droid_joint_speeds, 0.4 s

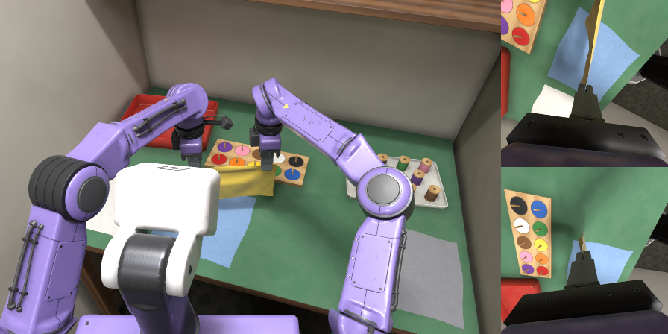R joints 122 23 64 69 87 109 90, 586 -141 992, 0 0 -100, -100 -8 0, 2. L joints 141 -9 24 64 19 -91 148, 572 45 992, 0 0 -100, -100 -8 0, 2. Torso joints 633. Base. Camera -125 -82 1699, 70 -2 -71, -1 -100 2

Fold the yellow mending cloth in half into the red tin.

[0.00, 0.01, 0.00, 0.01, 0.00, 0.00, 0.00, 0.95, 0.00, -0.01, 0.00, -0.01, 0.00, -0.01, 0.01, 1.00, 0.000, 0.055, 0.004, 0.414]
